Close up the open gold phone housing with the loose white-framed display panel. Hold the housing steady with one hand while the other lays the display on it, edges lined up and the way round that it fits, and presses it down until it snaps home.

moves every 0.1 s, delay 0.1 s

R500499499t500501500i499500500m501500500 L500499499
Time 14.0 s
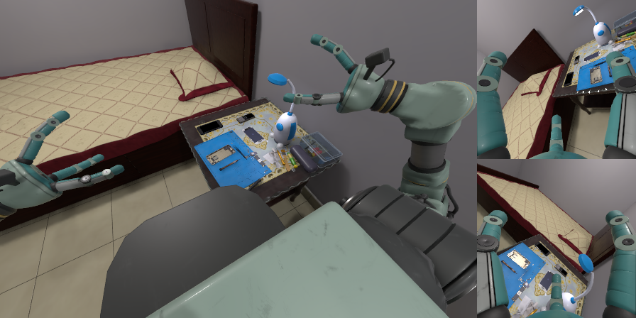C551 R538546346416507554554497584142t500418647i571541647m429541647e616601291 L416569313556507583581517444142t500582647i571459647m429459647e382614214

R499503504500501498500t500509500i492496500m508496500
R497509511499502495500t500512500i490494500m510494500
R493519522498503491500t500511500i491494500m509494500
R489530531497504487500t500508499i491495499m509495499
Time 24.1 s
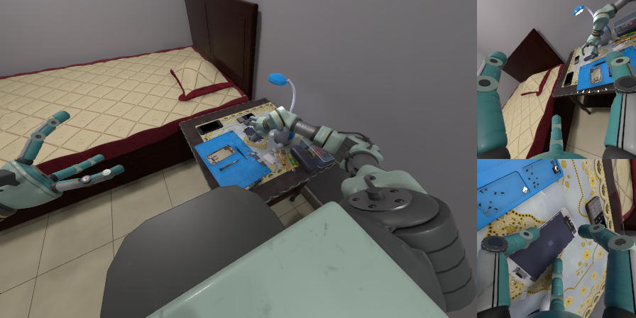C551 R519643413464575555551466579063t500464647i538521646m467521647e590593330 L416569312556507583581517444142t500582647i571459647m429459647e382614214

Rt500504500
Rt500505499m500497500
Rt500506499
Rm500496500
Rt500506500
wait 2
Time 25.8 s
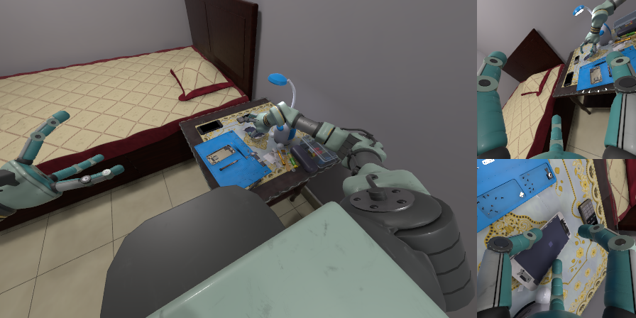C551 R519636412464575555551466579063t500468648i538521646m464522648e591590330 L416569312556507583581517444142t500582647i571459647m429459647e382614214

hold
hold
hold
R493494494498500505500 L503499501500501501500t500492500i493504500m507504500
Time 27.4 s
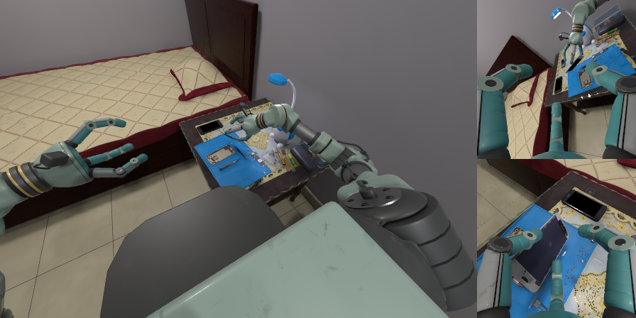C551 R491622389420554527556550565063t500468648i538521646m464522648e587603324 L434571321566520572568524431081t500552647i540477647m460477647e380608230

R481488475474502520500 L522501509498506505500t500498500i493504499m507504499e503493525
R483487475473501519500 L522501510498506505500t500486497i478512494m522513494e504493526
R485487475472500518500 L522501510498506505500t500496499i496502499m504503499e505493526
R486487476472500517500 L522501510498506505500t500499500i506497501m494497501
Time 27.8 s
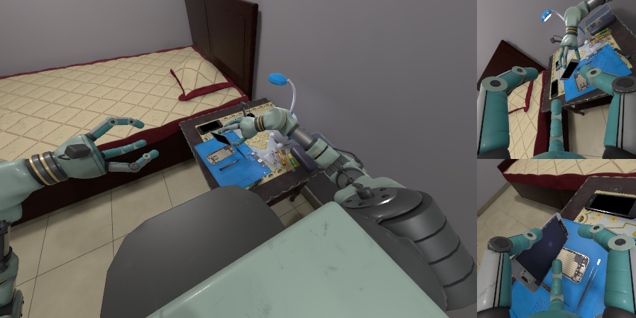C551 R485619381411543516545575548063t500468648i538521646m464522648e585607322 L441572323569525568562526426056t500542646i528483644m472484645e380606236

R488487475472499516500 L522500509499506505500
R489486475471498515500 L522501509499506505500
R491486476470497514500 L522501509498506505500i503498500
R493486476470496513500 L522501510498506505500m499499500
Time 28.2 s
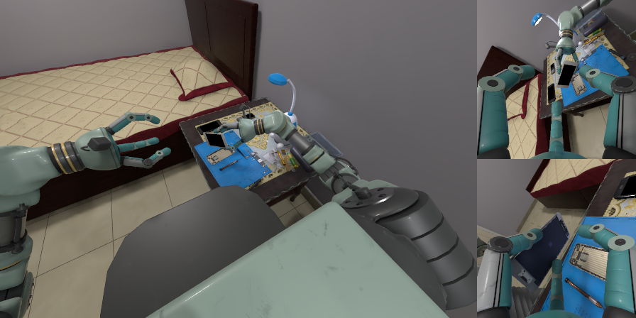C551 R481615373404529503529593520063t500468648i538521646m464522648e582612319 L448573327572530562556528422072t500545647i538478647m462478647e382604244

R495486477470495512500 L522501510498506505500
R496485476470494512500e489513492 L522501510499507504500
R498485476469494511500e489513492 L522501509499507504500
R499485476469492509500 L522501509499507504500
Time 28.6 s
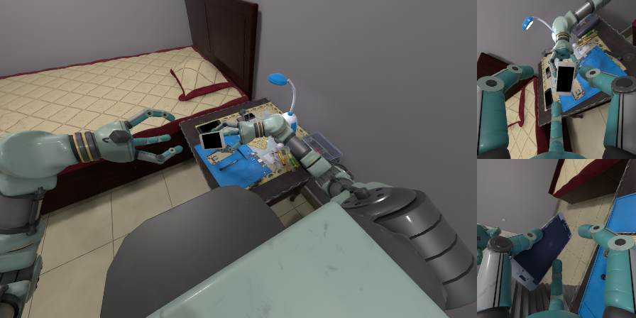C551 R479610364401512489514598484063t500468648i538521646m464522648e578617316 L456574330575535555547530417073t500545647i539478646m461478647e384600253

R501485477469491508500 L522501509498506504500
R503485478470490507500 L521500510498506504500
R504486478470489507500 L522501510498507505500
R506485479470488506500 L521500510499507505500
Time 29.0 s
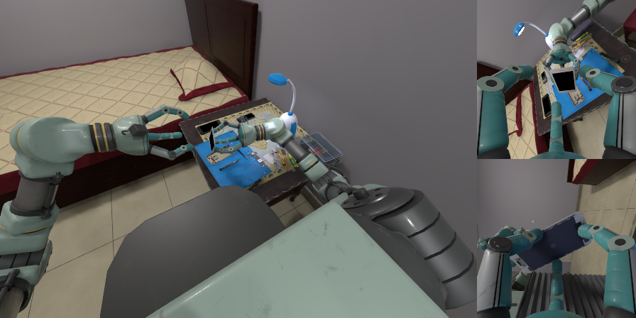C551 R480605357403498477509587452063t500468648i538521646m464522648e577619314 L463575334577540549539530413073t500545647i539478646m461478647e387596261

R507486479470487505500 L522501509499507504500e514491523
R509485480470486504500 L522501509499506504500
R510486480471485503500 L521501509499506504500
R511486481471484502500 L519500508499505503500
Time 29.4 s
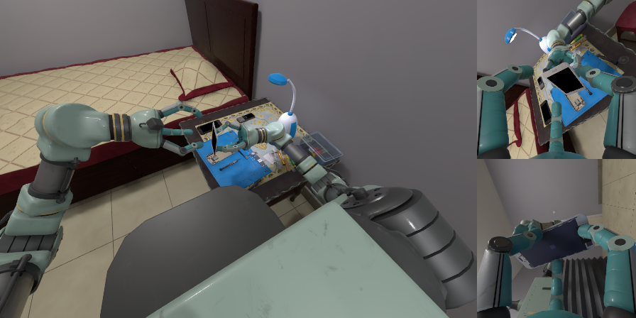C551 R482600350408483466515567427063t500468648i538521646m464522648e576620313 L471575337579544542531530410073t500545647i539478646m461478647e391593268

R512487481472484502500 L514500506499504503500
R511489484476485501500 L509500503499503502500
R509491487482488501500
R505493492489492500500
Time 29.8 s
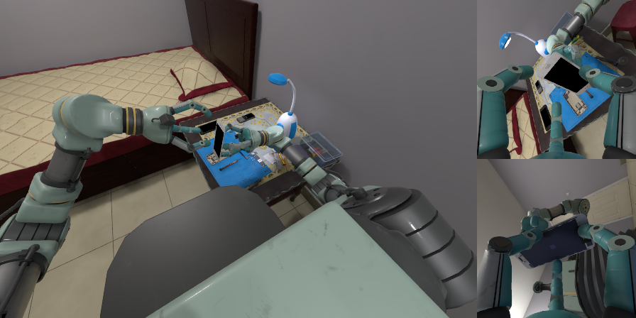C551 R486597345415470457527545415063t500468648i538521646m464522648e576621312 L475576338579547539527530408073t500545647i539478646m461478647e393590272

hold
hold
hold
hold
hold
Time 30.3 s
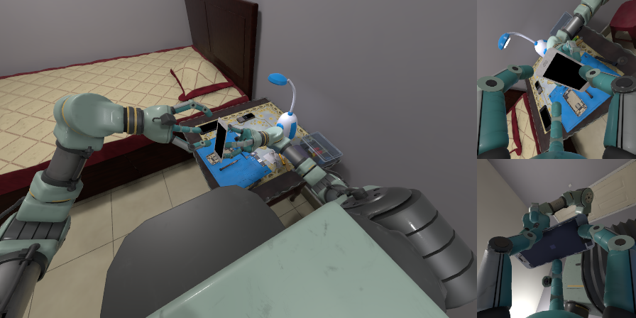C551 R487596344416468456530541414063t500468648i538521646m464522648e576621312 L475576338579547538527530408073t500545647i539478646m461478647e393590272

hold
L499497498
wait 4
R500496498498501502500 L502498499501499496500
R500493497496501504500 L504498499503499493500
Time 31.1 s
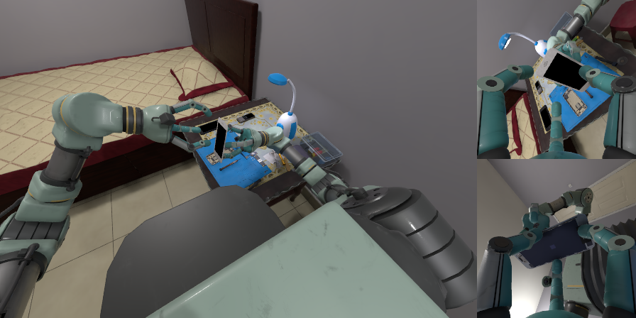C551 R487596344416468456530541414063t500468648i538521646m464522648e576621312 L474575338579547538527530408073t500545647i539478646m461478647e393590272

R500489495493501507500 L506498499504498488500
R500486495491501508500 L507497499505498486500
R500485495490502509500 L508497499506497484500
R500485494489502509500 L507497498506496483500e521539485
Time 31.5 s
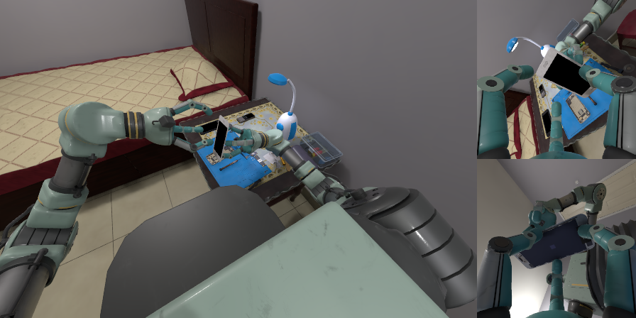C551 R487592343418459460526536410063t500468648i538521646m464522648e574624308 L477575338584535542532530410073t500545647i539478646m461478647e397599268

R501484494489502510500 L507498497506496483500e523541483
R501484494490502510500 L506498496506496483500
R500485495491501509500 L505498496506496485500
R500488496492501507500e488511486 L503498496505497488500
